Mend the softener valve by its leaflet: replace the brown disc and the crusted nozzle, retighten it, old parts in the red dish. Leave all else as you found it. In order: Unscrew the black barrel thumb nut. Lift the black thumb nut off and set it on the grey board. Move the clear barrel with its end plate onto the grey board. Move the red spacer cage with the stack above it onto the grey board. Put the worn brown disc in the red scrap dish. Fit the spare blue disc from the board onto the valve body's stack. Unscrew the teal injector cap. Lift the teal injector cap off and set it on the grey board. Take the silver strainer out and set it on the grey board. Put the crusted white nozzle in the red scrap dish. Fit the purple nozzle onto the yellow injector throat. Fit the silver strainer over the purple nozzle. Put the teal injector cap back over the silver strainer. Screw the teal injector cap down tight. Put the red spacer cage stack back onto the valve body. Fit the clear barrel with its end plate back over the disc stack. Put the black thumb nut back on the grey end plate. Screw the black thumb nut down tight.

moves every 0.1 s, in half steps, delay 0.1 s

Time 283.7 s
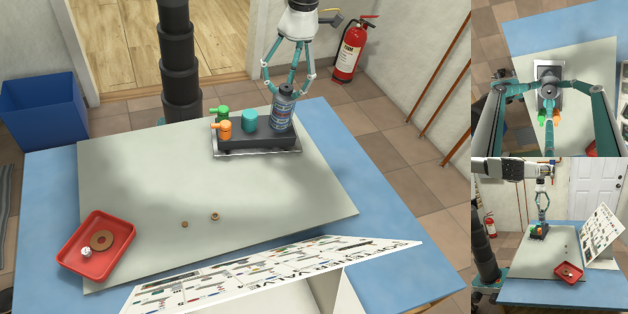C549 R537626414500600500493500400040t500473699i523513699m477513699e448544405

R501500504499360501500
R501500504499360501500
R500498503501360501500
R501498501501366501500
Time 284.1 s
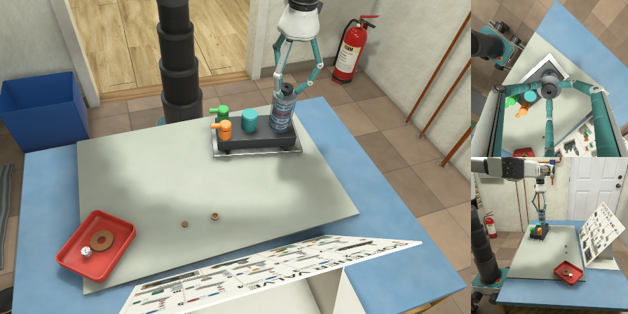C549 R537626414500600499562499422040t500473699i523513699m477513699e449543405

R501498501500406500500
R501498504500450500500
hold
hold
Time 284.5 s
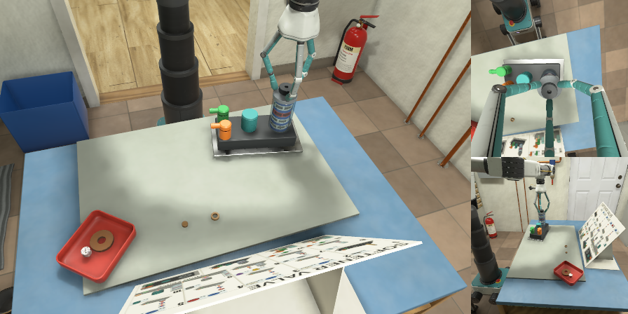C549 R537626414500600500593500464040t500473699i523513699m477513699e449543405

R501498501
Rt500503500i498499500m501499500
R501498501500502500500t500505500i496498500m503498500
Rt500505500
Rt500504500i497498500m503498500
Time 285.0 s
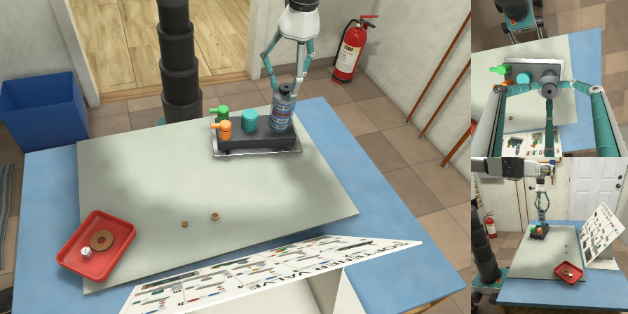C549 R537626414500600500593500463033t500477700i520512699m480512699e449543405

R501500504500510500500t500501500i500500501m500501500
R501500504500550500500t500505499i494497499m505497499
R503500503500594500500t500508498i491495497m508496498
R501498501500626500500e501514501
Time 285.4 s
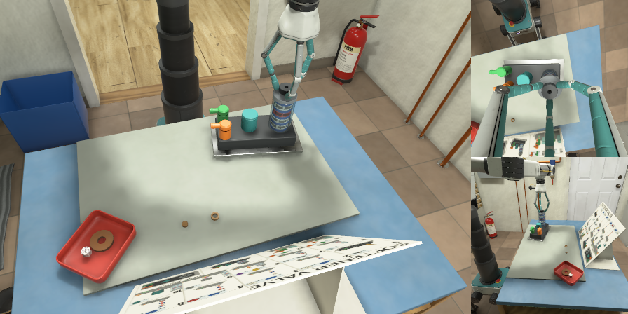C549 R537626414500600500581500441030t500479700i519511699m482511699e448543405

R501498501500636500500t500509497i490495496m509495497
R501498501500640500500t500511496i488494496m511493496
R501498501497640500500t500511496i487493496m512493496
R501498501497642500500m512492496
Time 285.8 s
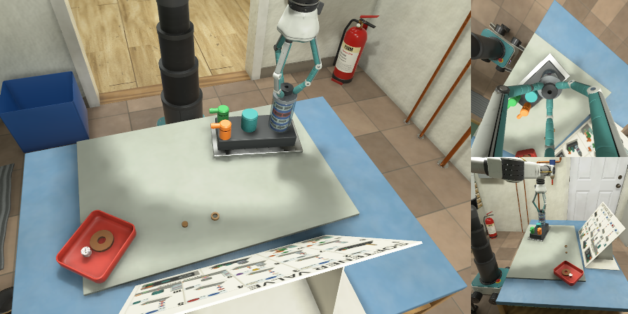C549 R536626414500600500512500401029t500479699i519510699m482510698e448545405

R501498501500642500500t500512496i485492495m513492495
R501498501500642500500t500514496i483491494m515491495
R501498501500642500500t500515496i483490494m517490494
R501498501500640500500t500516495i482489493m518490493
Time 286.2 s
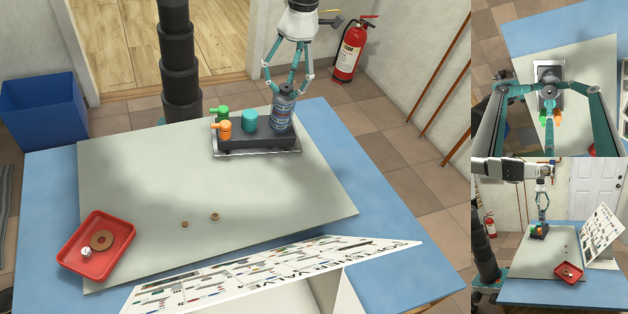C549 R537626414500600500441500419028t500479699i518510699m482510698e448546405

R501498501499640499500
R501498501499640499500m518489493
R501498501500642500500
R501498501500642500500
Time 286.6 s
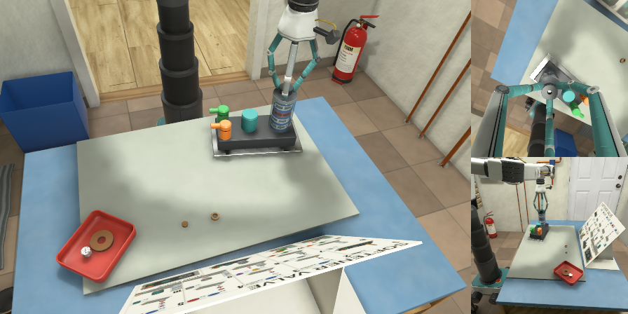C549 R537626414500600500400500490028t500480698i518510699m482511698e448547405

R501498501500642500500
R501498501500640500500
R501498501500640500500
R501498501500640500500
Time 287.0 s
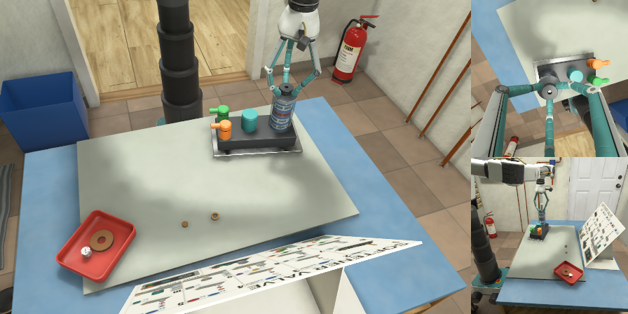C549 R537626414500600500435500576028t500480698i518511699m482511698e448549405

R500498503500642500500
R500498503500642500500
R500498503500642500500
R501498501500640500500e501518504
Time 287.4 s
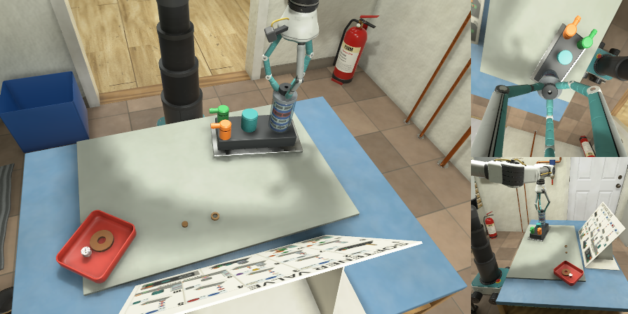C549 R537626414500600500504500600028t500480698i518510699m482511698e448550405

R501498501500640500500t500514496m518488493
R501498501500640500500
R503496503499634501500
R503498503499594501500
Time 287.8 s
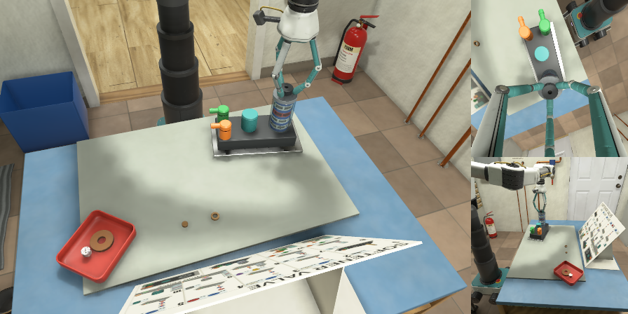C549 R537626414500600500583500556028t500480698i519510699m483511698e448553406

R500498503500550500500
R500498503500516500500
hold
hold
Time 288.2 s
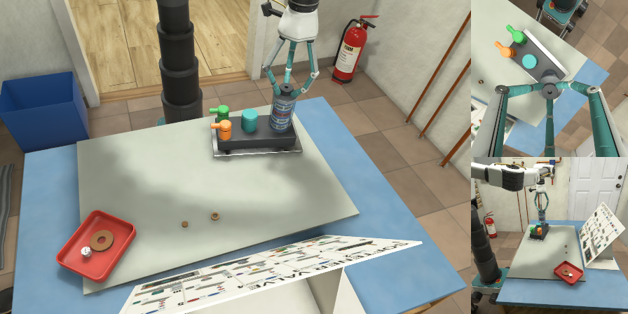C549 R537626414500600500593500537028t500480698i519510699m483511698e448554406

Rt500511497i485492495m512490495
R501496501500498500500t500504499i495497499m504497499
Rt500499500i501500500m500501500
R501498501500490500500t500499500i501500500m499501500
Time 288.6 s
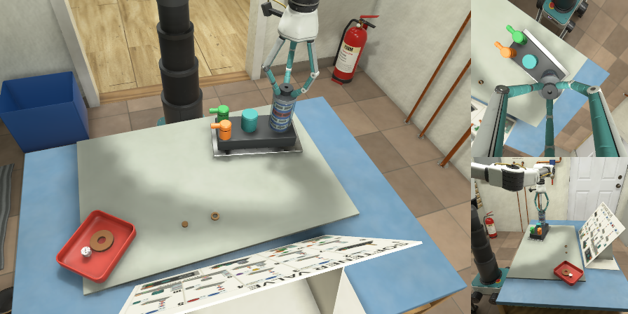C549 R537626414500600500593500538031t500478699i520511699m482511699e448554406

R501498504500452500500t500498500i501501500m499501500
R501498504500406500500t500498500i501501500m498501500
R501498504499374501500t500497500i502501500m498501500
R501500501499362501500m498501500
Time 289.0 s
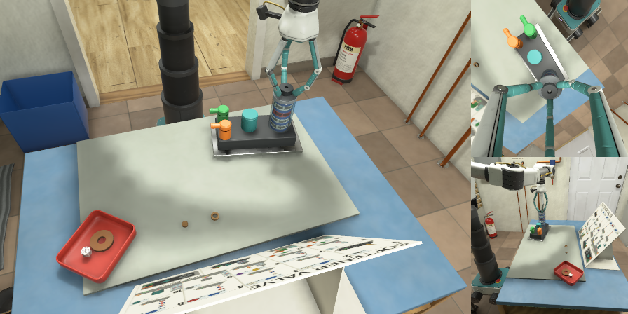C549 R537626414500600500568500574035t500476699i521512699m480512699e448552406

R501498501500360500500t500498500i502501500m498501500
R501498501500360500500t500498501m497501501
R500498503500360500500i501501500
R501498504500360500500
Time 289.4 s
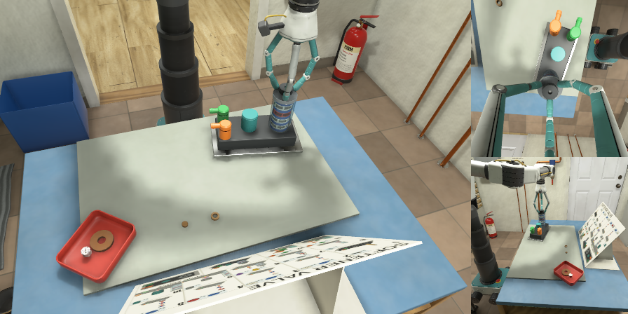C549 R537626414500600500479500598041t500473700i523513699m477514700e448550406

R501498504500360500500
R501498501500358500500
R501498501500358500500
R501498501500360500500
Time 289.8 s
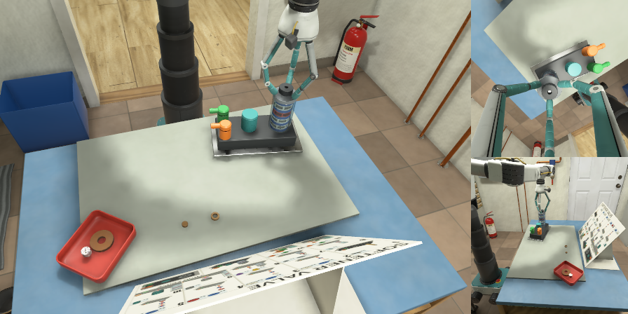C549 R537626414500600500413500549041t500473700i523513699m477514700e448548405

R501500504500360500500
R500498503499360501500
R500498503500358500500
R503498503500358500500
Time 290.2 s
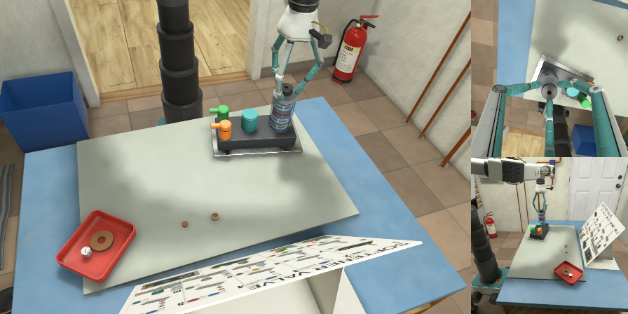C549 R537626414500600500406500467041t500473700i523513699m477514700e448546405

R501500504500360500500
R501498501500360500500
R500498503500360500500
R501498501500360500500
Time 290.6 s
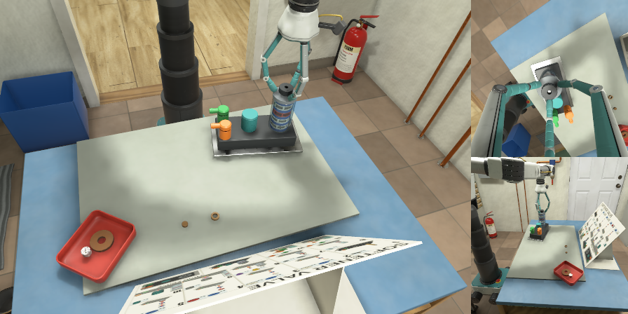C549 R537626414500600500453500412041t500473700i523513699m477514700e448545405

R500498503500358500500
R503498503500358500500
R501498504500358500500
R501498501499360501500
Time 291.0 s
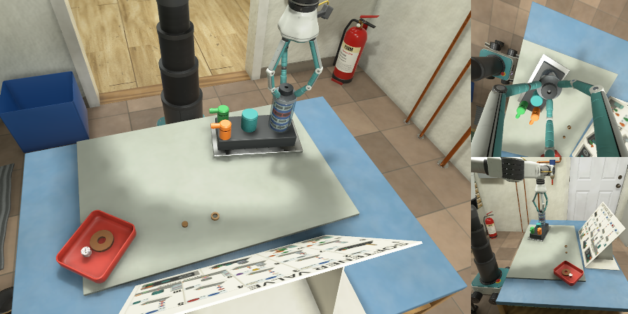C549 R537626414500600500545500411041t500473700i523513699m477514700e448544405

R500498503499360501500
R501498501499368501500
R501498504500406500500
hold
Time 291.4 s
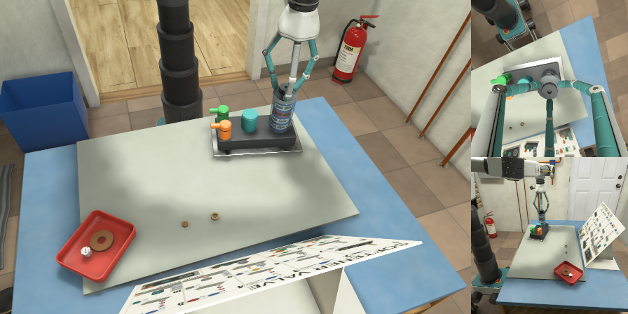C549 R537626414500600499590500457041t500473700i523513699m477514700e449543405

R500498503500484500500
hold
hold
R503500503500502500500t500503500i498499500m502498500
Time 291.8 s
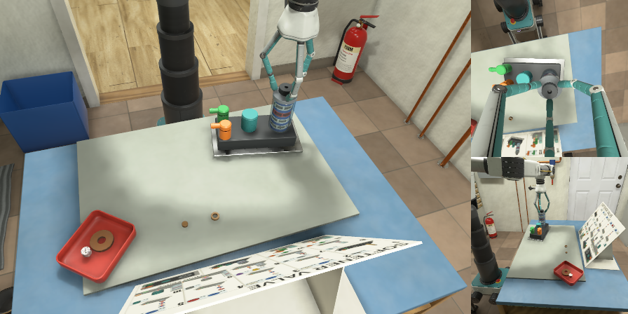C549 R536626414500600499593500464041t500473700i523513699m477514700e448543405

Rt500506500i496498500m504497500
Ri496498500m504497500
R500498503500510500500t500504500i496498500m504498500
R500498503500550500500t500503499i497498499m503498499
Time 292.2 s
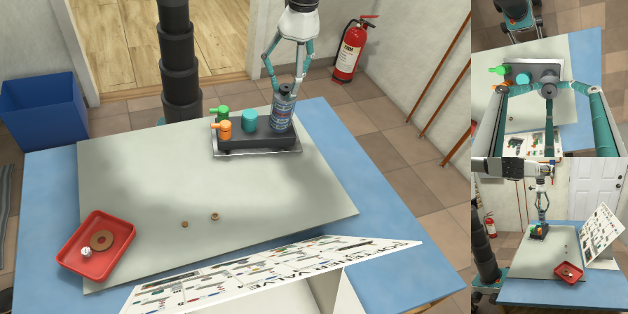C549 R537626414500600500592500462032t500478700i520511699m481511700e448543405

R501498501500594500500t500509497i491495497m509495497
R503498503500626500500t500513495i484491494m515491494
R503498503500636500500t500513496e499514501
R503498503500640500500t500514496i482492494m516490494
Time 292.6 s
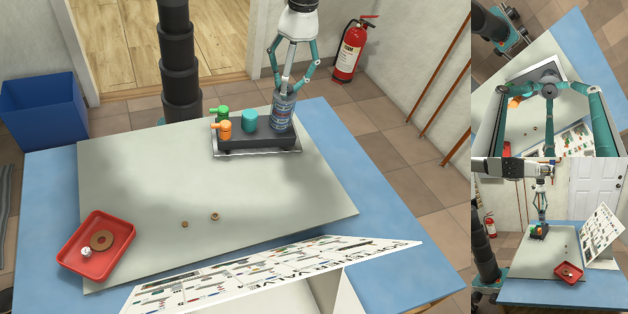C549 R536626414500600500542500409028t500480699i518510699m483510699e449544405

R501498501500640500500t500515495i481491493m518489493
R501496501500642500500
R501496501499642499500t500510497i487495496m511492496
R501496501499642499500t500511497i486494495m513491495
